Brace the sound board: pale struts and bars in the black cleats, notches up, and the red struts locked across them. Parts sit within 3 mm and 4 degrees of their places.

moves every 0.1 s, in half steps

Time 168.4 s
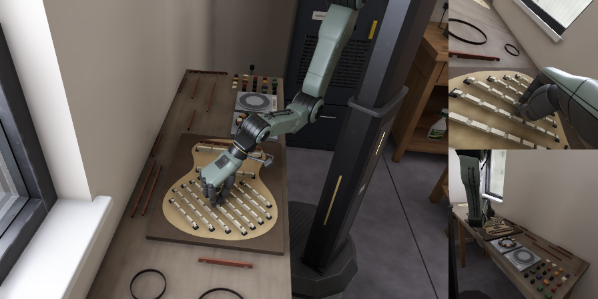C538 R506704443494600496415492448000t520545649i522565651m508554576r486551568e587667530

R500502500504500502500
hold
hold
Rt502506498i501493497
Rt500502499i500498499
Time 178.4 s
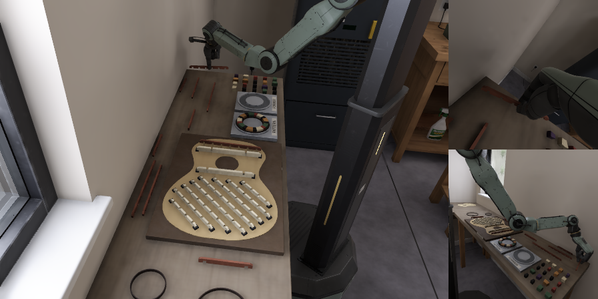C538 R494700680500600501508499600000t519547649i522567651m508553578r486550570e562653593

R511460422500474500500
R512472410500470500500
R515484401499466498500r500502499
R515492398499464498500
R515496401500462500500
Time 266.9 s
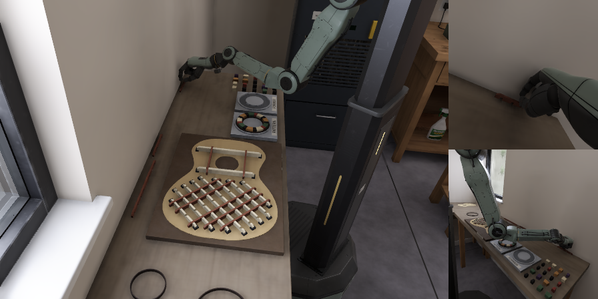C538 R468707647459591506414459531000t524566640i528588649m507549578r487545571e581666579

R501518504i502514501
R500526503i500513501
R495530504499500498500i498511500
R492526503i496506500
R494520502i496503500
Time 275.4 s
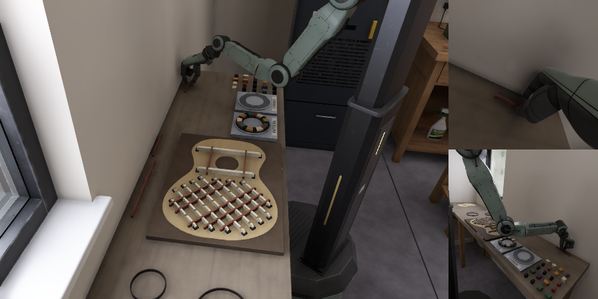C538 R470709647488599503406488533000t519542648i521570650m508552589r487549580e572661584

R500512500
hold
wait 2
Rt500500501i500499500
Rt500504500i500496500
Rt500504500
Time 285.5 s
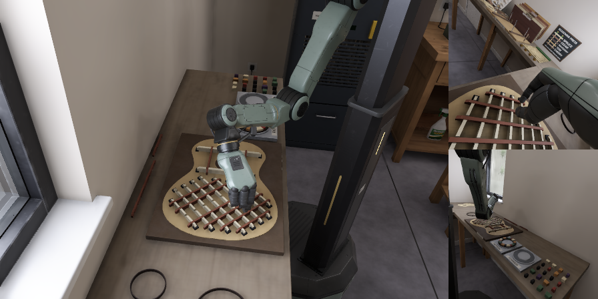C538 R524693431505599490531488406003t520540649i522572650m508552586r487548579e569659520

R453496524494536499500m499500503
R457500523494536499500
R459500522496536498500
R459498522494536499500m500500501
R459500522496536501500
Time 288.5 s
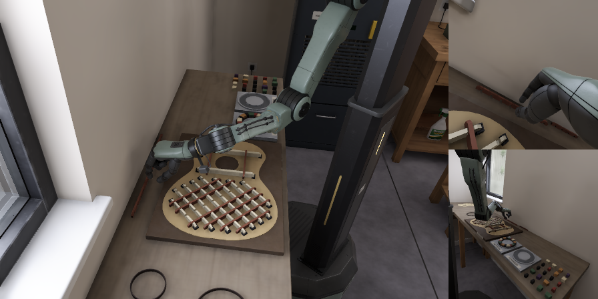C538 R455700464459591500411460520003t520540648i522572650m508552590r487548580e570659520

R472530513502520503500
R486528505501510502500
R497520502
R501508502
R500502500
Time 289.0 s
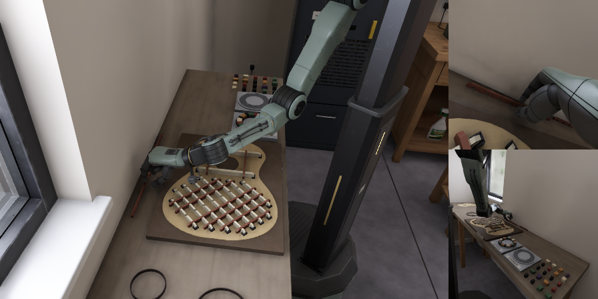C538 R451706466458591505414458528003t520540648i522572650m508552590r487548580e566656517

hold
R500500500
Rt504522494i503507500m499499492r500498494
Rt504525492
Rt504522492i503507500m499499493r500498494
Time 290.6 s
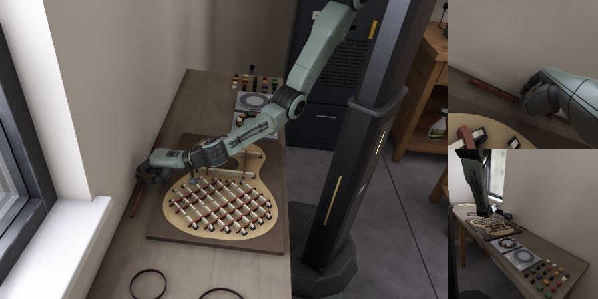C538 R452709466458591505413458528000t524566640i527594650m507549577r487545571e566656516

R500522500
R500518500
R500514500
R501508502
hold
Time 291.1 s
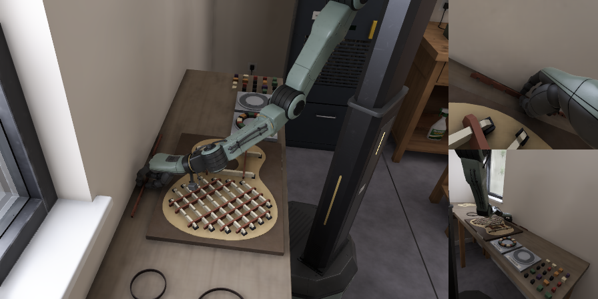C538 R451714466458591505414458528000t524567640i527594650m507549577r487545571e565655516

hold
Rt499499501
Rt498498501
Rt498497502
Rt497496503
hold
Rt497495503
R500504503t497494503
Rt496493503
Rt496493503
Rt498497500i500491500
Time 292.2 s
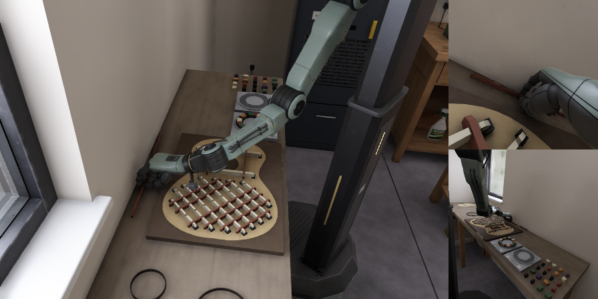C538 R451713466457590505414458528000t523566641i527594650m507549577r487545571e565655516

hold
hold
hold
Ri500497500
Rt498498502i499496499
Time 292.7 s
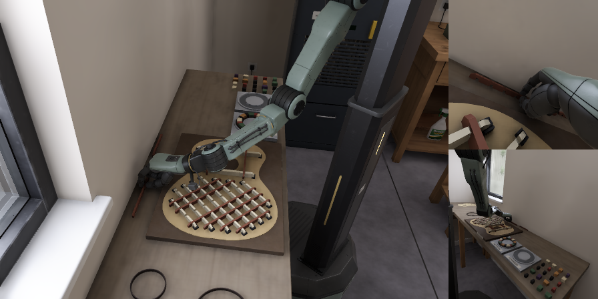C538 R451713466458590505414458528000t523566640i527586650m507548577r487545571e565655516

Rt498501501i499495499
Rt499503500
R501504502t499503500i500496499
hold
Rt499500501
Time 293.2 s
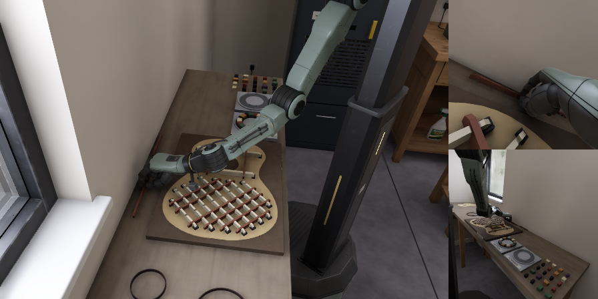C538 R452713466458590505414458528000t523567641i527586650m507549577r487545571e565655516

Rt499498502i501494499
Rt499496502
Rt498494502i500493498
R501504502t498492502i499493498
R501500502t498491502i499493498
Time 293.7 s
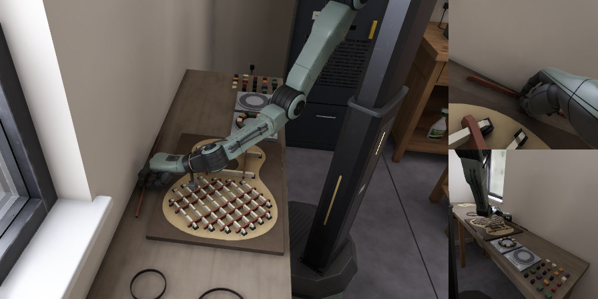C538 R451713466457590505414458528000t523566641i528584649m507549577r487545571e565655516

R503498500i498494499
R507500500t499494502i499496500
R512502499t500499501i499500501
R514502499t501505500i500503502
R513502498t503511497i501505501
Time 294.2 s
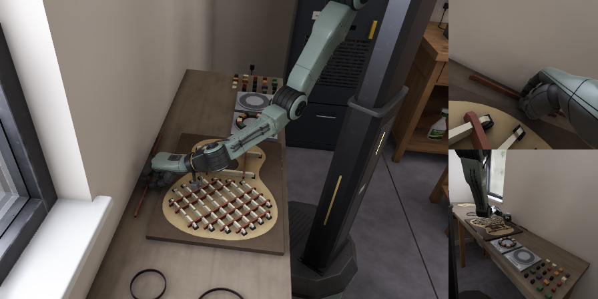C538 R454713466458591505414458528000t522563642i526584650m507549577r487545571e567657517

R512502499t503512497i502506501
R507502500t503510497i503504499
R503502500t501505499i502501499
Rt499498500i501497498
Rt498493501
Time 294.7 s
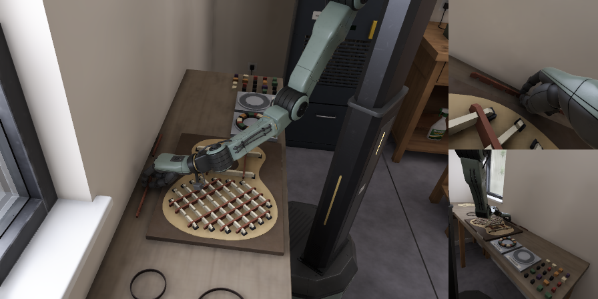C538 R455713466458591505414458528000t525571641i529591650m507549577r487545571e568657517

hold
Rt499497500i500499500
Rt499497502i500503500
Rt498492504i500510500
Rt497488506i500508500
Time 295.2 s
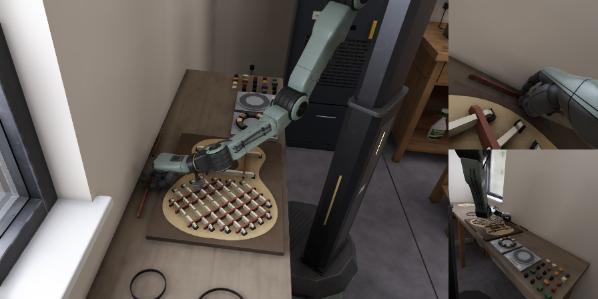C538 R455713466458591505413458528000t524566642i529592649m507549577r487545571e568657517

Rt496486506i500503500
Rt496484506
Ri500498500
hold
Rt498490503
Rt498493502
Rt499496500
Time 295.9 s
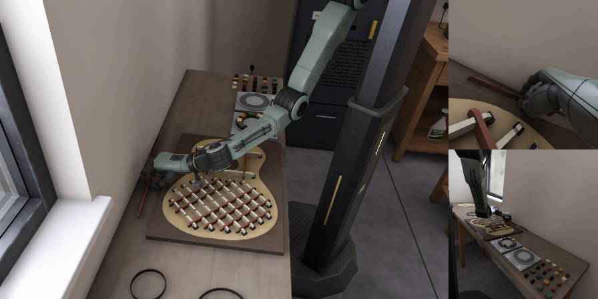C538 R455712466458590504414458528000t523561643i529595649m507548577r487545571e568657517

Rt500498499
Rt500500499
Rt500501500
Rt500501501
Rt500501501
R503502500t499499502
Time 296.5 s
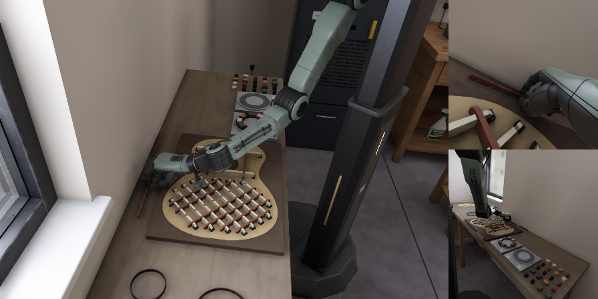C538 R455713466458591505413459528000t524566641i529595649m507549577r487545571e568657517

R501492502t499497503
R501482502t498495503
R500476500t499497501i499500500
R500476500t500499499
R500482500t500501498i498499500
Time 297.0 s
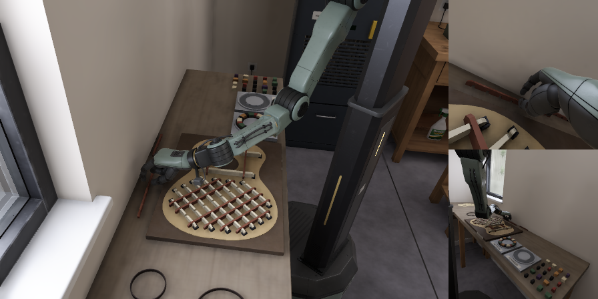C538 R455708466458591505413458528000t523562643i529595649m507549577r487545571e569658518

hold
hold
R500500500t499495502i498501501m501500503r500501502
R499498498500500497500t497479506i492500500m501504513r500503509
R497498500i493496500m501504512
R493496500500498493500i495492500
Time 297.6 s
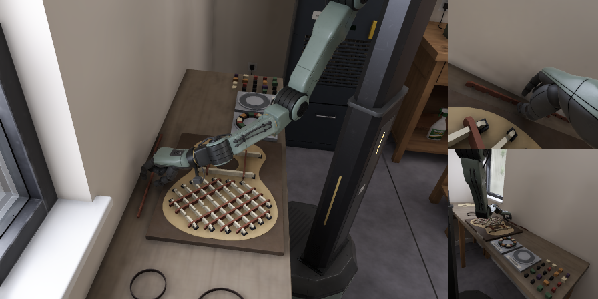C538 R455707466459591505413459528007t520547647i521594650m508551588r487548578e569658518

R490494500499496488500i499490500
R487490500499496486500i501489500
R486490501499494483500i501489500
R483490501500494480500i501489500
R483490501500494480500t500499500i500495500
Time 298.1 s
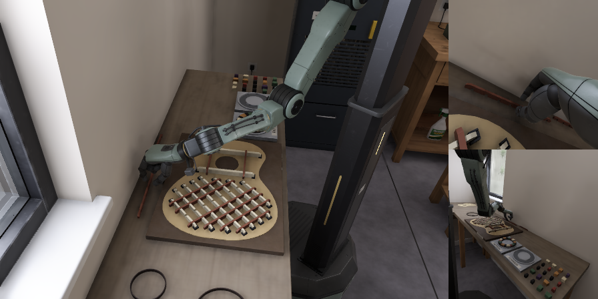C538 R452705466473596503407473524004t520542648i521577650m508552589r487548580e563654517

R486492501500494480500t500504499i500498499m500500498r500500498
R486492501499496483500t500499500i500499500m500500501r500501500
R488492501498496487500t500500501i500497500m500500501r500500501
R493494500498496491500i500498501m500500501r500500501
R497498500501498494500t500499500
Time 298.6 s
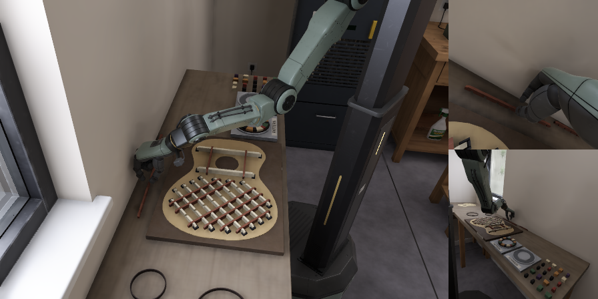C538 R449704466487599501403487520002t519542649i521573650m508552590r487549580e556650516

Rt500504499i500497499m500500498r500500498
Rt500500499i500498500m499500500r500499500
Rt500499500i500498500m500500501r500500501
R500502500m500500501r500500501
R501514502
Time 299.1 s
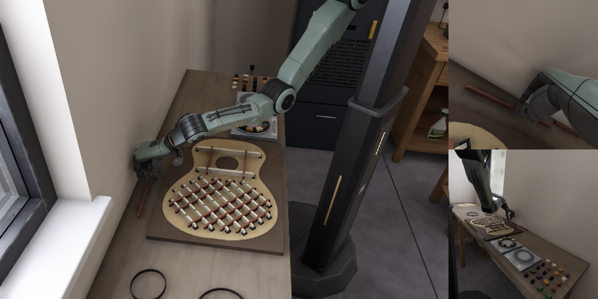C538 R449704466488599501403488520000t519542648i521571650m508552590r487548580e555649515

R501526502498498501500
R503530500
R501522502
R501510502
hold
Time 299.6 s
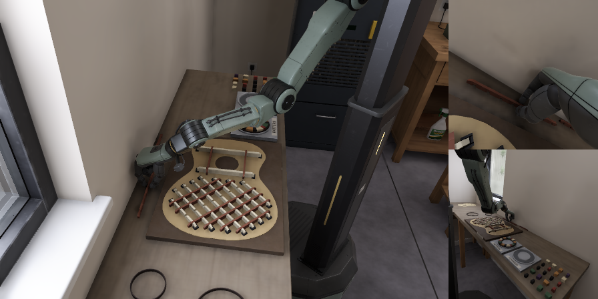C538 R449709466487599501403488519001t519542648i521570650m508552590r487548580e556650516

R500502500
hold
Rt500501500i500498500
Rt500504500i501495500
hold
Rt500504500i501495500
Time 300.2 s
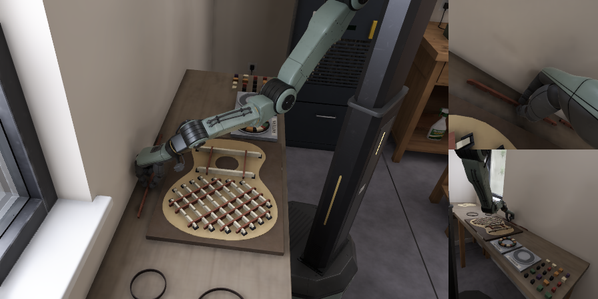C538 R449710466488599501403488519000t519544649i522567651m508552590r487548580e556650516

Rt500501500i500498500
Rt501504499i501495498m500500498r500500498
Rt501507498i501492497m500499496r500500496
R500500500i501493497
R500498500t501508498i501493498m500500496r500500496
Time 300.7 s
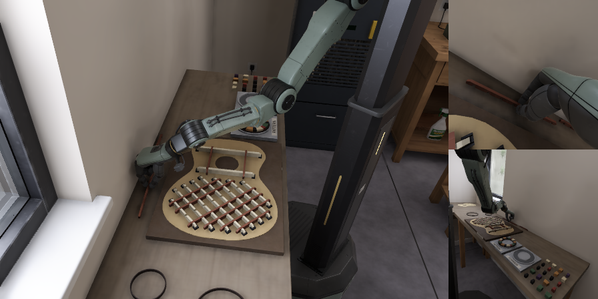C538 R449709466488599501403488519000t519545649i522565650m508552586r487548576e556650516

R500494500m500500496r500500497
R503486500m500500496r500500497
R506476501m500500496r500501497
R509470498
R513468498500490500500i501492497m500500496r500501497
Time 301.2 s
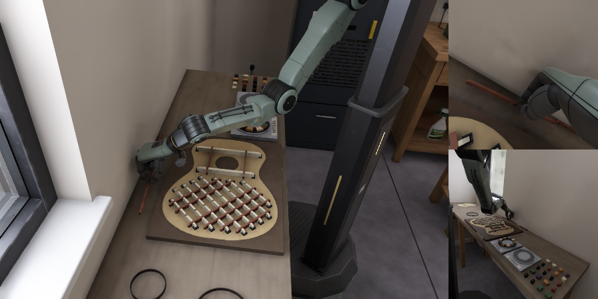C538 R451704466487599500402487518000t519545649i522566650m508552580r487549572e557651516

R519468495502480499500
R527470492502472499500m500501497r500501497
R531474491500468500500
R532480493499464498500
R531482491499464498500i501493498m500501499r500502499
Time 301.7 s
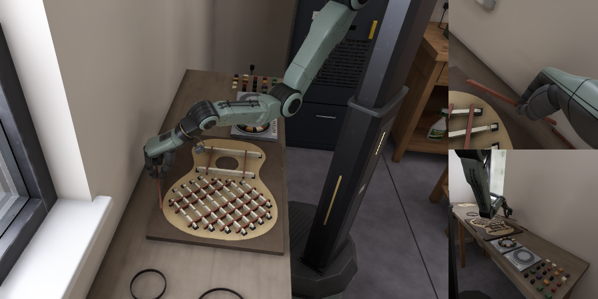C538 R459697464488599497401488488000t519545649i522565650m508553577r486550568e563657522

R530486493499464498500
R528490491499464498500
R530492493502464499500
R530492493502464499500
R528494491499464498500
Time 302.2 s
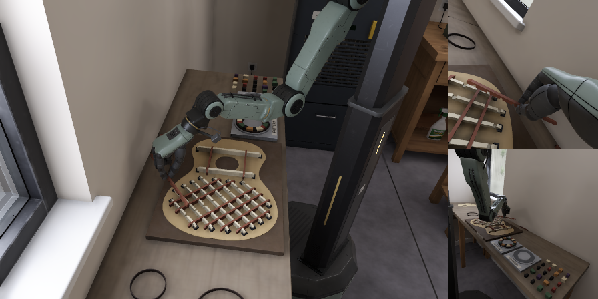C538 R467694461490599494411489455000t519545649i522566650m508554576r486552568e567661528

R527494492499464498500
R525496493499464498500
R527498492500464497500
R527498492500464497500
R527498492500464500500
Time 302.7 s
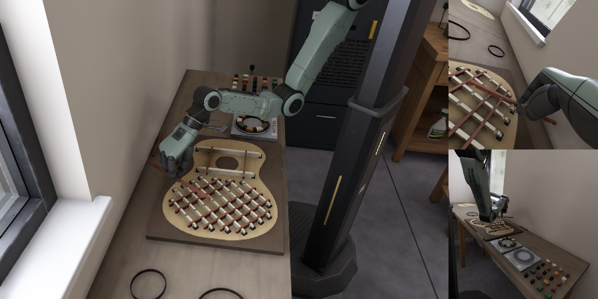C538 R475693459493599492432489427000t519545649i522566650m508554576r486552568e567661530

R527498492500464500500
R527500492500464497500
R525500493500464497500
R525500493502464499500
R527498492500464500500
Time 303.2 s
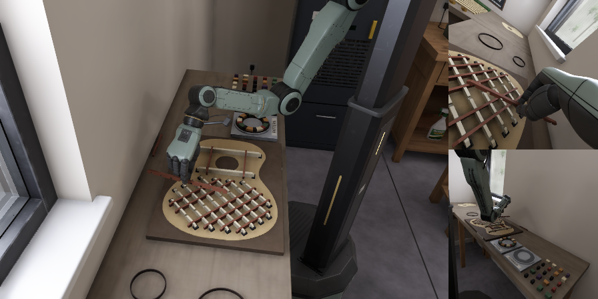C538 R482693456496600491461490408000t519545649i522566650m508554576r486552568e565660531

R527498492499464498500
R527500492500464497500
R528502491502464499500
R528500491502464499500
R528500491502464499500
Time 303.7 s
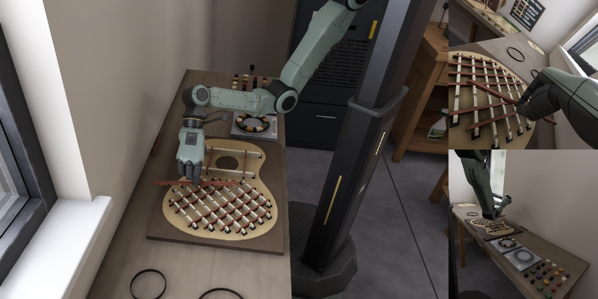C538 R490693454500600491495491401000t519545649i522566650m508554576r486552568e561658529

R530502490500464500500
R531502491500464500500
R533502490502464499500
R534504489502464499500
R534506489502464499500
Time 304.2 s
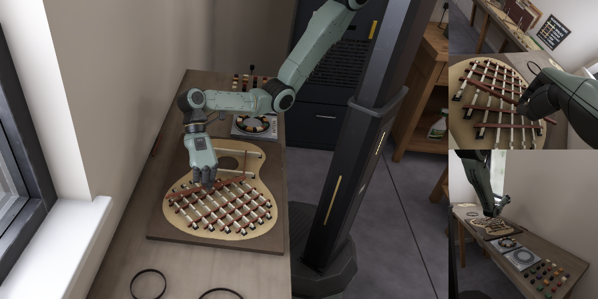C538 R499694451502600492530492405000t519545649i522566650m508554576r486552568e557655526

R536510491502464499500
R533514490500468500500
R526518491500476500500
R516524495502486499500
R509524498
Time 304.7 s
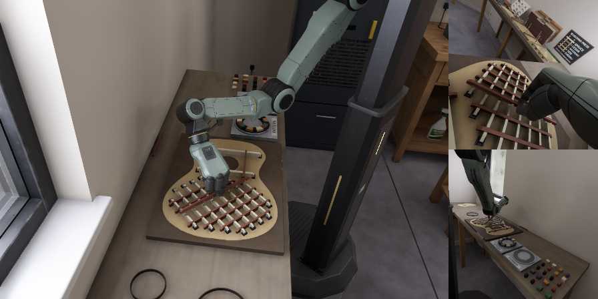C538 R506699449504600494551493414000t519545649i522566650m508554576r486552568e556653522

R503514500
hold
hold
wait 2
R499500498
hold
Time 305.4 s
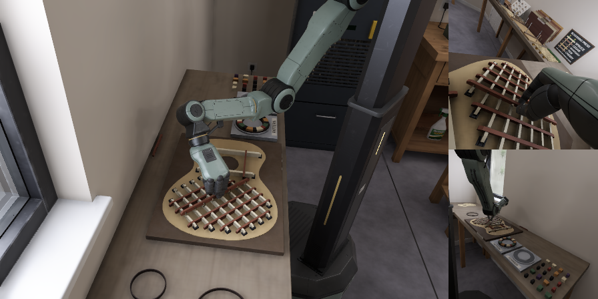C538 R506700449504600494551493414000t519545649i522566650m508554576r486552568e556653522

hold
R500498500
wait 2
R500500500500498500500
R502498499501498502500
hold
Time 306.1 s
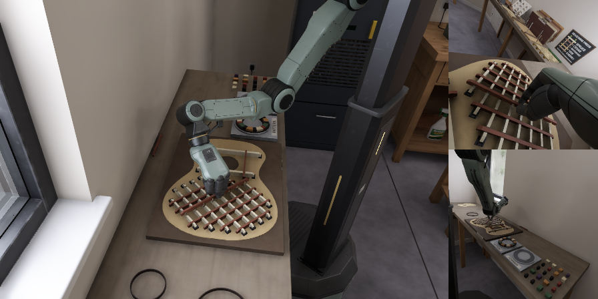C538 R506700448504600494551493414000t519545649i522566650m508554576r486552568e556652521

R503500500501500502500
R501506502
R501510502
R500510500
R500508497
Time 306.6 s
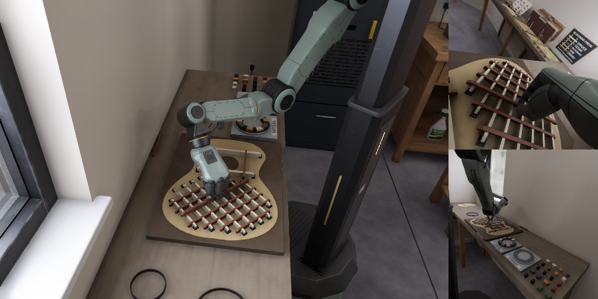C538 R507702448503600495551494414000t519545649i522566650m508554576r486552568e557653521

R503508498
R503508498
R502508499
R498508501
hold
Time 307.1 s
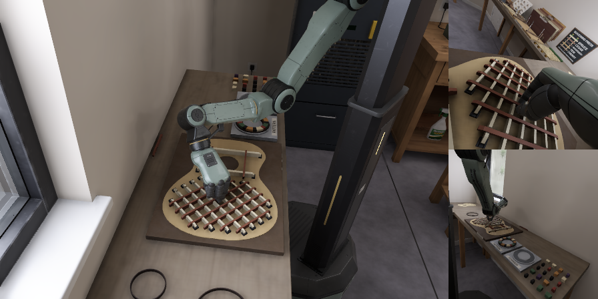C538 R507704448503600495551494414000t519545649i522565650m508554576r486552568e557653521

R500502500t501508497
hold
hold
hold
Rt501506498i501495498
Rt500502500i500498500
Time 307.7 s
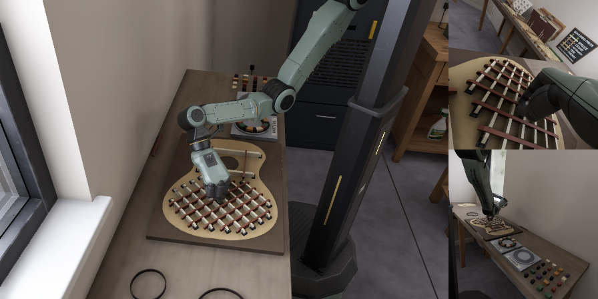C538 R507704448503600495551494414000t519545648i522566650m508554576r486552568e557653521

Rt500499500i500501500
hold
Rt500499500
Rt500499500i500501500
Rt500497500i499503500
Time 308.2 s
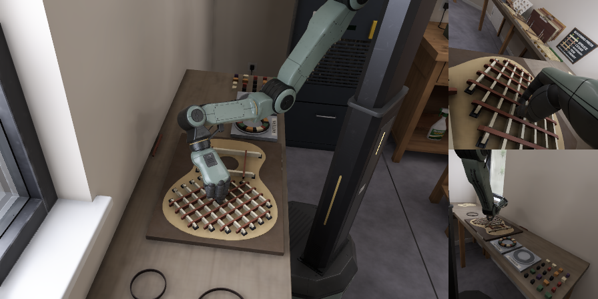C538 R507704448503600495551494414000t519543649i522567650m508554576r486552568e557653521

Rt500496500i499505500
Rt500497500m500500502r500499502
Rt501499500m500498505r500497507
Rm500499505r500497508
R500494500m500499508r500498508
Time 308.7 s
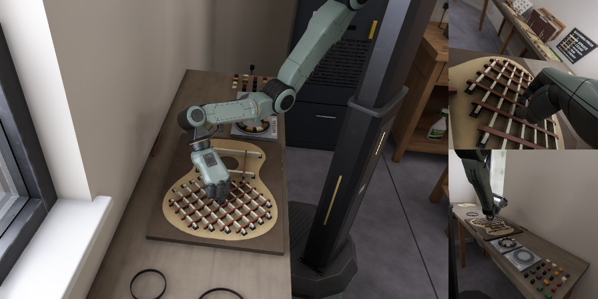C538 R507704448503600495551494414003t519540649i521572651m508552580r487549574e557653521

R500486500r500499505
R500478500m500500506r500500503
R500474503502502499500r500500502
R491468514499510498500m500500503
R481464527499518498500
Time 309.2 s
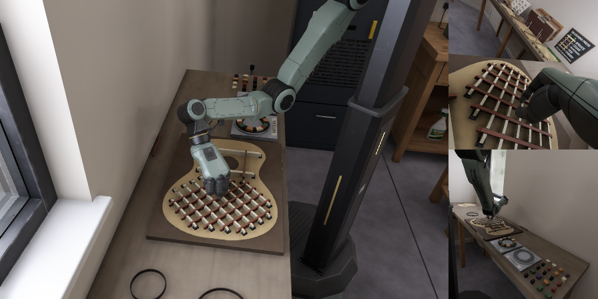C538 R506698449503600495548494413003t520540649i521572651m508552588r487549579e557653522

R473472541498526497500
R468482547495532496500
R466490548495536496500
R467496545495536496500
R470498543496536498500
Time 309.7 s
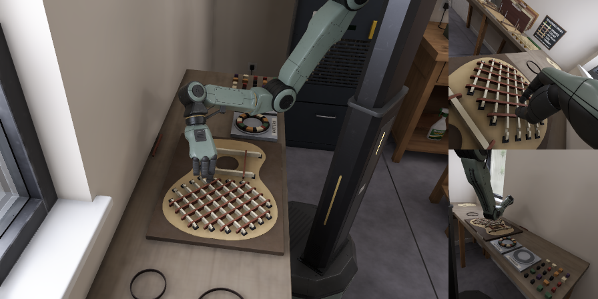C538 R498693461504599489520489403003t520540649i521572651m508552589r487549580e560658532

R472498542494536499500
R473500541494536499500
R473502541494534499500
R473500538496534501500
R475500537496536501500
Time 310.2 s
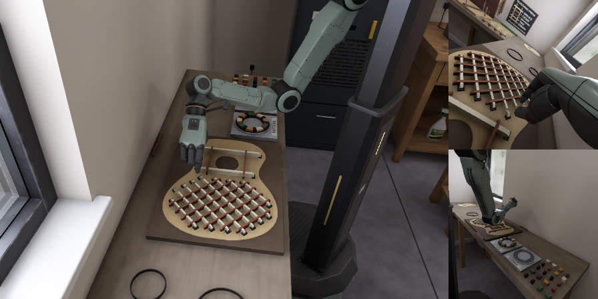C538 R490693472500599483486483402003t520540649i521572651m508552589r487549580e567663540

R477502535494536499500
R477500535496536501500
R477500535496534501500
R478502534494534502500
R477500535495536504500
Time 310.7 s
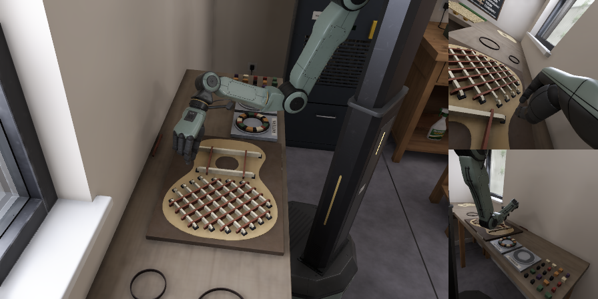C538 R483693482494597479454478414003t520540649i521572651m508552589r487549580e576667545

R478500534495536504500
R478500534495536504500
R478502534495536504500
R478502534497536502500
R477500533497536502500
